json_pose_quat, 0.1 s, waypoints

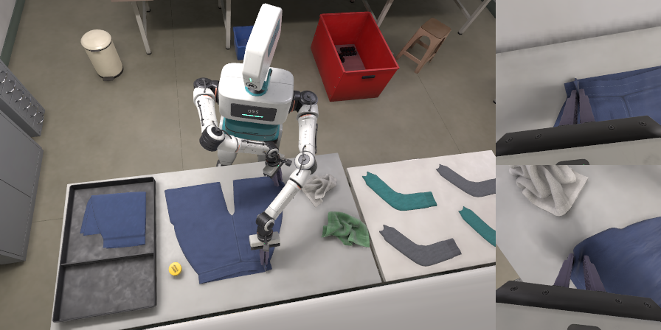R 315 178 18, 17 30 -94, 87 -50 0, 25. L 728 136 19, 47 12 -88, 26 -97 0, 6. Base. Camera 962 -7 1429, -46 1 -89, -11 99 7
{"right": {"position": [0.315, 0.178, 0.018], "rotation": [0.087, -0.853, -0.492, -0.151], "gripper": 0.025}, "left": {"position": [0.728, 0.136, 0.019], "rotation": [0.031, -0.960, -0.127, -0.246], "gripper": 0.006}, "base": [0.000, 0.000, 0.000]}

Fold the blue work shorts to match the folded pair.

{"right": {"position": [0.318, 0.176, 0.013], "rotation": [0.084, -0.854, -0.491, -0.150], "gripper": 0.020}, "left": {"position": [0.727, 0.134, 0.012], "rotation": [0.029, -0.962, -0.124, -0.243], "gripper": 0.007}}
